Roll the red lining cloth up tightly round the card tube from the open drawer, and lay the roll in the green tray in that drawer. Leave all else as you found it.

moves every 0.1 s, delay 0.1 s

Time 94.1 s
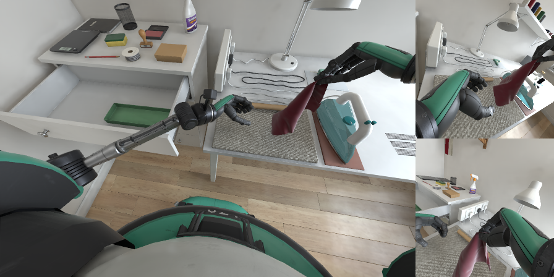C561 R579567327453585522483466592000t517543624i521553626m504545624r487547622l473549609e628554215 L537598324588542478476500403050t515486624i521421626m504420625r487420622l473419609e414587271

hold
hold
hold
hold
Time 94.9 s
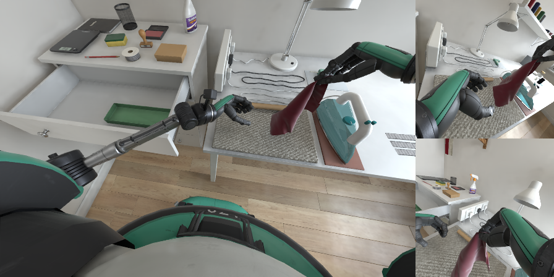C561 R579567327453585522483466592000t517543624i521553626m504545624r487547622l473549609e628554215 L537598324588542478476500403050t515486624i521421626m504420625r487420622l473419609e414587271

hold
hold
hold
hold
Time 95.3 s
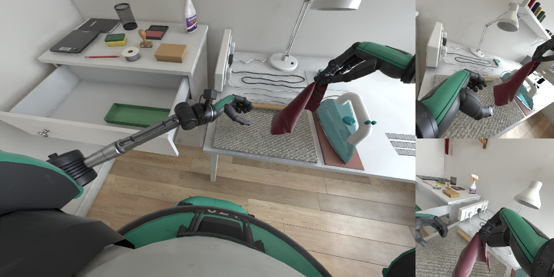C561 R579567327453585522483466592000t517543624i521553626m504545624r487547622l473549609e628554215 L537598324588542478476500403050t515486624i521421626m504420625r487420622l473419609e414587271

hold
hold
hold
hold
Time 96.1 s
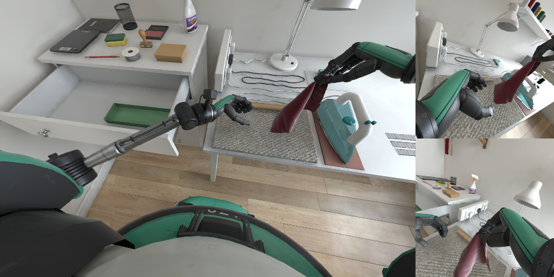C561 R579567327453585522483466592000t517543624i521553626m504545624r487547622l473549609e628554215 L537598324588542478476500403050t515486624i521421626m504420625r487420622l473419609e414587271

hold
hold
hold
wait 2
R500498499501502493500
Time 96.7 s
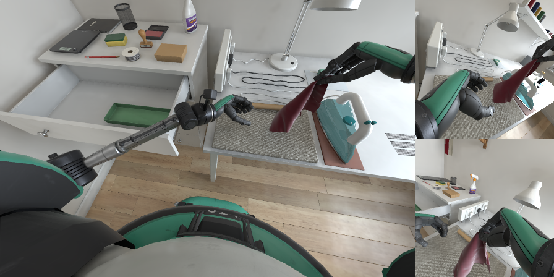C561 R579567327453585522483466592000t517543624i521553626m504545624r487547622l473549609e628554215 L537598324588542478476500403050t515486624i521421626m504420625r487420622l473419609e414587271

R500496499501504486500
R500495499501504483500
R500495499501504483500
R500496499501504483500
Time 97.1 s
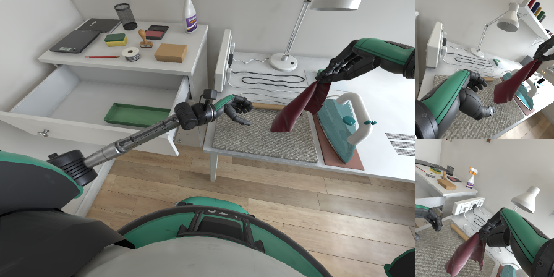C561 R581566327475593526480469593000t517543624i521553626m504545624r487547622l473549609e630545216 L537598324588542478476500403050t515486624i521421626m504420625r487420622l473419609e414587271

R501496499502505483500
R501496499502505484500
R500496499501504484500t500515494i499486495
R500496499501504483500t500513495i499487495
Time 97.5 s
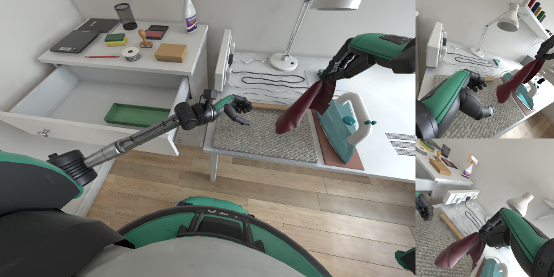C561 R582565327501596529479472594000t517543624i521553626m504545624r487547622l473549609e630547220 L537598324588542478476500403050t515486624i521421626m504420625r487420622l473419609e414587271

R500496499501505483500t500516493i499486494m501497498
R500497499501505483500t500519492i498484494m501496498
R500497499501504483500t501522490i498483493
R501497499501504483500t501525488i497482492m500495497
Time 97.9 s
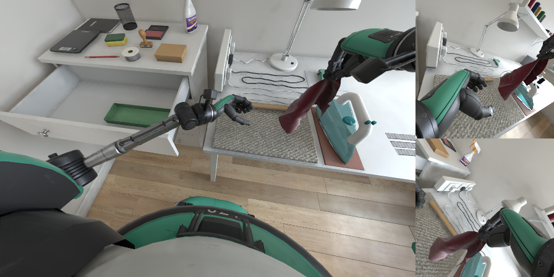C561 R583563326527592529479476595000t517543624i521553626m505545625r487547622l473549609e628552228 L537598324588542478476500403050t515486624i521421626m504420625r487420622l473419609e414587271

R501497499501505483500t501523490i499482493
R500498500502505483500t501520492i499483494m500496498
R500498500502504483500t501521491i499482493m501495498
R501498499501504483500t502524488i500480492m502495497
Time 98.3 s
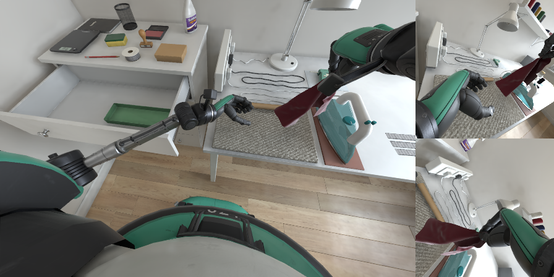C561 R585562326551581529480479596000t518543624i524552626m503545624r487547622l473549609e625556236 L537598324588542478476500403050t515486624i521421626m504420625r487420622l473419609e414587271

R501498499501505483500t501528486i495480491m501494497
R501498500501505483500t499521491i493486494m501497498
R501498500501504485500t500522490i495484493
R500499500501503491500t501519491i497484493
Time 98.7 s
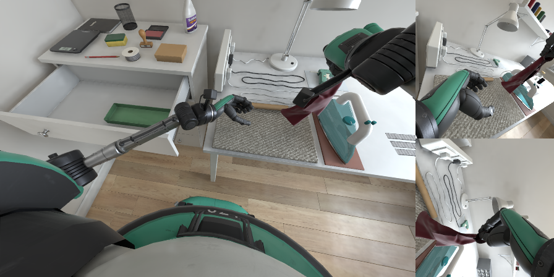C561 R586560326571565526481482597000t516544624i519554627m504545625r487547622l473549609e622558243 L537598324588542478476500403050t515486624i521421626m504420625r487420622l473419609e414587271

R500500500500501497500t501521490i501481492m500495497
Rt501520491i503481493m500495497
Rt500513495i504485495m500497498
Rm501498499
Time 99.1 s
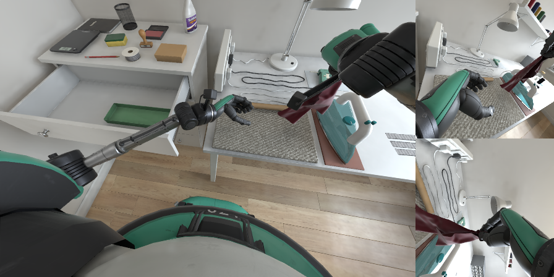C561 R586560326573564525482482597000t519544624i526553627m504545624r487547622l473549609e621559244 L537598324588542478476500403050t515486624i521421626m504420625r487420622l473419609e414587271

Rt498514495m500498499
Rt498512495
R500499499
Ri496486495
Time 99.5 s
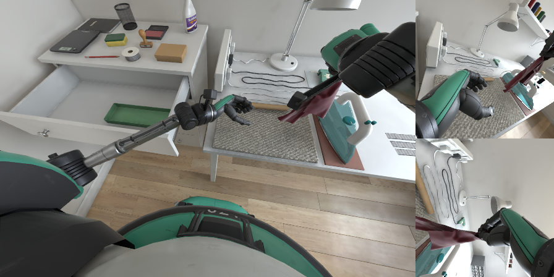C561 R586560326573564525482482597000t518545624i524554627m504545624r487547622l473549609e621559244 L537598324588542478476500403050t515486624i521421626m504420625r487420622l473419609e414587271

hold
hold
hold
hold
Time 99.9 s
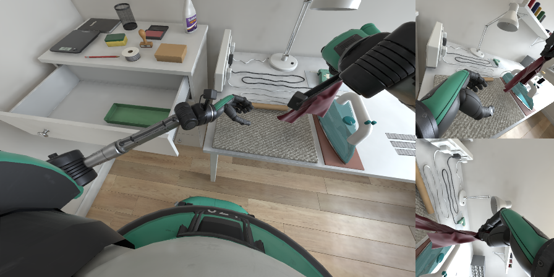C561 R586560326573564525482482597000t517544624i523554627m504544624r487547622l473549609e621559244 L537598324588542478476500403050t515486624i521421626m504420625r487420622l473419609e414587271

hold
hold
R500500500
hold
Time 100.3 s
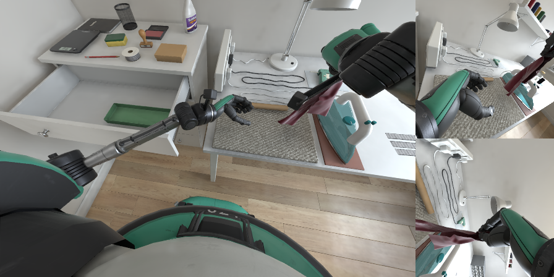C561 R586560326573564525482482597000t517544624i523554627m504544624r487547622l473549609e621559244 L537598324588542478476500403050t515486624i521421626m504420625r487420622l473419609e414587271

hold
hold
hold
Rt499514495i497486495
